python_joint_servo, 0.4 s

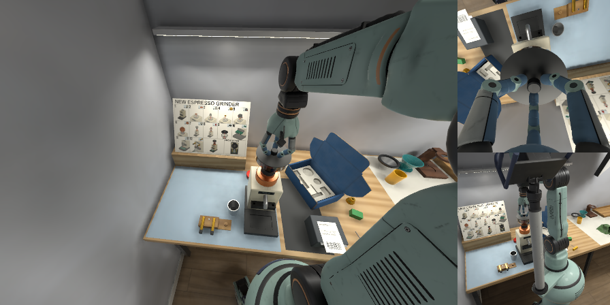R joints 13 -5 111 2 68 -38, 356 -75 1177, 0 1 -100, 91 42 0, 29, tips 0 -21 147, 19 11 147, -21 12 146. Torso joints 304. Base. Camera 47 187 1557, 66 -20 -72, -29 -96 0
arm.servo_j([0.221, -0.079, 1.944, 0.032, 1.181, -0.670])
arm.gripper.move(0.029)
arm.move_thumb(0.000, -0.021, 0.147)
arm.move_index(0.019, 0.011, 0.147)
arm.move_middle(-0.021, 0.012, 0.146)
torso.move(0.304)
base.move(0.000, 0.000, 0.000)

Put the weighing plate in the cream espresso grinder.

arm.servo_j([0.221, -0.081, 1.940, 0.032, 1.186, -0.670])
arm.gripper.move(0.034)
arm.move_thumb(0.000, -0.025, 0.147)
arm.move_index(0.022, 0.013, 0.147)
arm.move_middle(-0.022, 0.013, 0.146)
